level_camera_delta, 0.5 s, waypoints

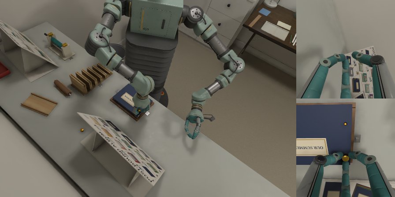R 64 917 542, -1 100 0, 36 1 -93, 17, tips 0 -16 147, 14 8 147, -15 9 146. L 340 879 384, -27 8 -96, 15 -98 -13, 12, tips 0 27 147, 8 -4 147, -5 -3 145. Base. Camera 968, 10 82 56, 99 -12 0

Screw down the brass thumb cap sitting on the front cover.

R500499500499610500483t500510497i488494495m510494496 L499500500500500500497i498500499m501500499 B500500500
